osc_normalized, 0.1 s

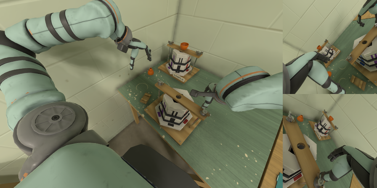R 432 -28 234, 0 0 -100, 100 8 0, 45, tips 13 11 104, 17 68 105, 4 68 105. L 421 265 322, 0 0 -100, -94 33 0, 81, tips 13 11 103, 18 -88 105, 3 -90 105. Base. Head 34 46. Camera 131 47 568, 47 39 -79, 55 -83 -8

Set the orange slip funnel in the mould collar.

[-0.003, -0.083, 0.032, -0.001, 0.001, 0.027, -0.11, 0.000, 0.000, 0.000, 0.000, 0.000, 0.000, 0.000, 0.000, 0.000, 0.000, 0.000, 0.000, 0.000, 0.000, 0.000, -0.99, 0.000, 0.000, 0.000, 0.000, 0.000, 0.000, 0.000, 0.000, 0.000, 0.000, 0.000, 0.000, 0.000, 0.000]
